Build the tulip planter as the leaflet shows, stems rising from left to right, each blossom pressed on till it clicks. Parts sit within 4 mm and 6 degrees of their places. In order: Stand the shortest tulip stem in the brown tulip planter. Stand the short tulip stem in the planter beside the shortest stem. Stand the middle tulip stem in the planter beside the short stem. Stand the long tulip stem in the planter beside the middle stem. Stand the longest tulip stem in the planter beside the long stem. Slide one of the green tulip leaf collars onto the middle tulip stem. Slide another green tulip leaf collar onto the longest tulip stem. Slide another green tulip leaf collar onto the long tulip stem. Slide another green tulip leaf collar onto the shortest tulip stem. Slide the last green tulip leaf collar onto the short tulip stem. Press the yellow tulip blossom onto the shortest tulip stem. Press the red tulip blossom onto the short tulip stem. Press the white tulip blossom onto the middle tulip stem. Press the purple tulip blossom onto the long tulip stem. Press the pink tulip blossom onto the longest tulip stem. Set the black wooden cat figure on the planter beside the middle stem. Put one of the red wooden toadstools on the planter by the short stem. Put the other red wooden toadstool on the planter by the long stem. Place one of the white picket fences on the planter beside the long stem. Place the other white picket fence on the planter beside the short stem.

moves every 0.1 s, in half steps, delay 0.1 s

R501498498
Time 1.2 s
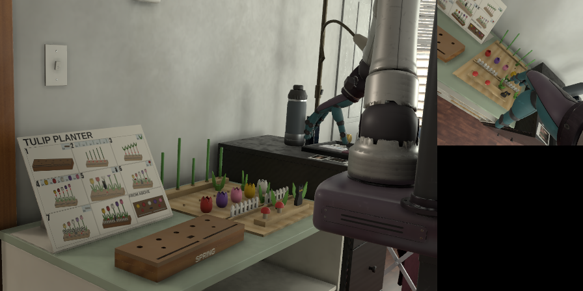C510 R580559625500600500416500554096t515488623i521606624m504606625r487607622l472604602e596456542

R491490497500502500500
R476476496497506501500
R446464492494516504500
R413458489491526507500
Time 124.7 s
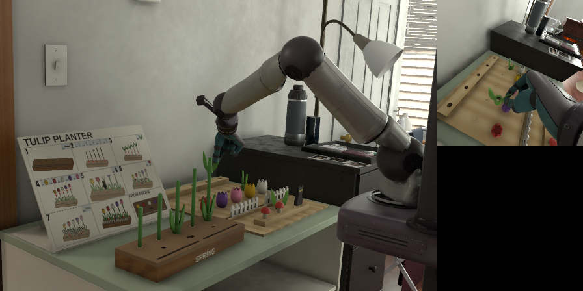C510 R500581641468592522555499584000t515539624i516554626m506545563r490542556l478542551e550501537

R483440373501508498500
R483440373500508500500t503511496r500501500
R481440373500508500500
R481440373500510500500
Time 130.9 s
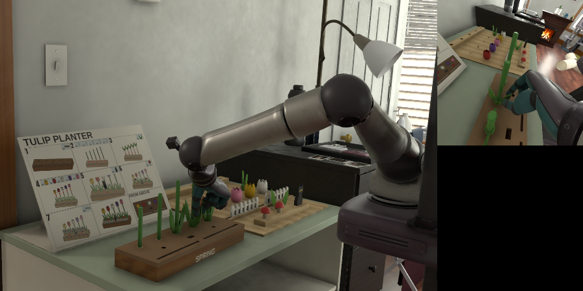C510 R493602569474592530567495574003t515533624i516559626m506544564r490542557l478541551e562521496

Rm500499508r500499505l501498505
Rr500499503l501499502
R506500502m500501504l500500502
R512500508497502501500m500500502r500500502l500500502
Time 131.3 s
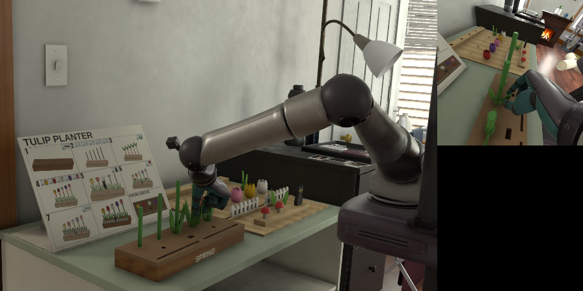C510 R493602569474592530567495574004t515533624i515561626m506544572r490540562l478540556e562521496

R518502515496504501500m500500502r500500502
R522504522495506502500r500500502
R522506529494508500500m500500502r500500502l500500502
R516504533494508500500r500500502
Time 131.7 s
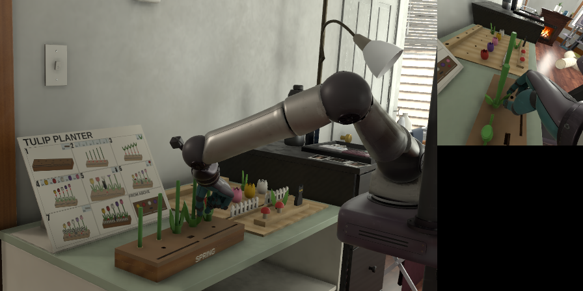C510 R496603573474593528569498572004t515533624i515561626m507543574r490540564l478540558e562520497

R509500535494508500500r500500502
R501498534496506501500l501500501
R497498527496504501500
hold
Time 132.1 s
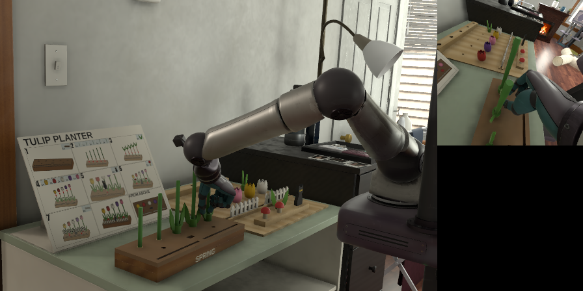C510 R496603578475593526572500570004t515533624i515561626m507543575r490540566l479540559e559518501

hold
hold
hold
R521490505500496500500
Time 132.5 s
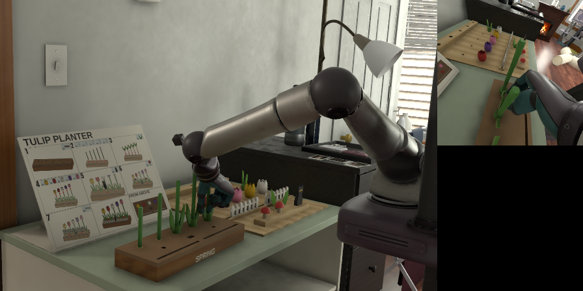C510 R496603578475594525572500570004t515533624i515561626m507543575r490540566l479540560e558518501

R544482513500490500500t500495500i500505499
R568474541500480500500t500483500i500516499
R582470569499470502500t500475500i499524500
R582470599502464501500
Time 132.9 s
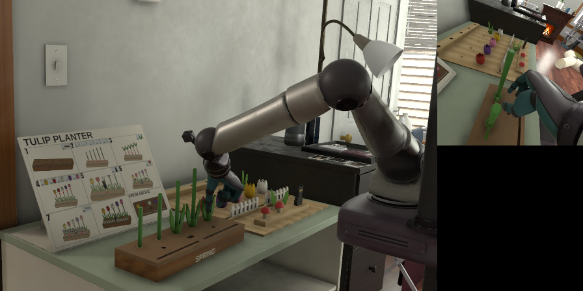C510 R504600584473594523565500576026t515518625i515576625m507543575r490540566l479540560e564511501

R574472615502462501500i500510500
R558474626502464501500
R540472633500468500500
R526470638500472500500
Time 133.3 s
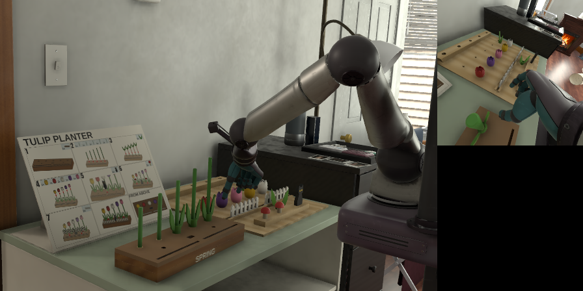C510 R515595606468593516545501589042t515507624i515586626m506543575r490540566l479540560e566500511

R514470641502476501500
R505468642502478501500
R499468642502480501500
R495468642502480501500
